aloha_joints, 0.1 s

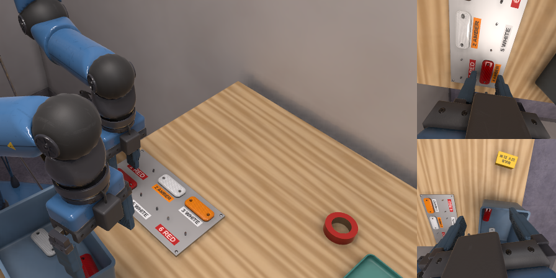R joints -9 33 81 0 -109 9, 624 -132 155, 7 1 -100, 0 -100 -1, 94. L joints -20 11 94 0 -105 10, 475 70 45, 0 0 -100, -18 -98 0, 42. Torso joints 706. Camera 945 -380 743, -38 62 -69, 83 56 5
[-0.354, 0.188, 1.649, 0.001, -1.834, 0.172, 0.44, -0.153, 0.575, 1.405, -0.001, -1.909, 0.154, 1.00, 0.706]

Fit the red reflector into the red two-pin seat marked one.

[-0.354, 0.191, 1.667, 0.000, -1.854, 0.172, 0.44, -0.153, 0.581, 1.415, -0.001, -1.925, 0.154, 1.00, 0.693]
